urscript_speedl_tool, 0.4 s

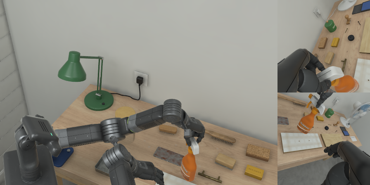R 42 1122 836, 0 100 0, 94 0 33, 96, tips 15 -12 123, 21 106 124, 4 106 125, -13 107 122, -28 104 102. L 248 1124 1038, 0 100 0, -94 0 -34, 8, tips 15 -31 124, 15 -63 125, 7 -45 62, -10 -42 56, -22 -42 51. Camera 1409, 1 64 77, 100 -2 0

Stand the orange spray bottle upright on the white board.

speedl(in_tool([-0.001, 0.000, 0.000, 0.00, 0.00, 0.00]), a=5) # right
rq_move(0) # right
set_thumb([0.000, 0.000, 0.000]) # right
set_index([0.000, 0.000, 0.000]) # right
set_middle([0.000, 0.000, 0.000]) # right
set_ring([0.000, 0.000, 0.000]) # right
set_little([0.000, 0.000, 0.000]) # right
speedl(in_tool([0.105, 0.050, 0.055, 0.00, -0.02, 0.05]), a=5) # left
rq_move(255) # left
set_thumb([0.000, 0.000, 0.000]) # left
set_index([0.000, 0.000, 0.000]) # left
set_middle([0.000, 0.000, 0.000]) # left
set_ring([0.000, 0.000, 0.000]) # left
set_little([0.000, 0.000, 0.000]) # left
